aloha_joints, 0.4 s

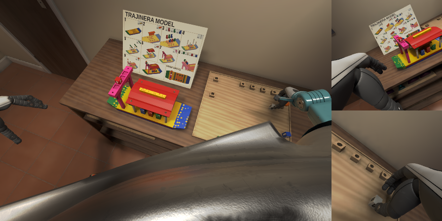R joints -27 41 25 86 24 -42 40, 268 -642 60, 2 -2 -100, 66 -75 3, 33, tips 15 23 124, 21 71 125, 4 71 125. L joints 2 53 8 113 83 -77 -11, 375 326 263, -16 -25 -96, -84 54 0, 96, tips 15 12 123, 21 -106 124, 4 -106 125. Torso joints 463. Base. Head -17 63. Camera 87 -19 680, 43 -13 -89, -30 -96 0
[0.027, 0.933, 0.146, 1.965, 1.446, -1.351, -0.200, 1.00, 0.015, 0.012, 0.123, 0.021, -0.106, 0.124, 0.004, -0.106, 0.125, -0.479, 0.718, 0.437, 1.494, 0.424, -0.738, 0.698, 0.34, 0.015, 0.023, 0.124, 0.021, 0.071, 0.125, 0.004, 0.071, 0.125, 0.463, 0.000, 0.000, 0.000, -0.301, 1.099]

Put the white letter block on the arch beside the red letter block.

[0.028, 0.933, 0.145, 1.964, 1.446, -1.351, -0.201, 1.00, 0.015, 0.012, 0.123, 0.021, -0.106, 0.124, 0.004, -0.106, 0.125, -0.460, 0.708, 0.421, 1.466, 0.409, -0.719, 0.694, 0.34, 0.015, 0.023, 0.124, 0.021, 0.071, 0.125, 0.004, 0.071, 0.125, 0.464, 0.000, 0.000, 0.000, -0.299, 1.096]
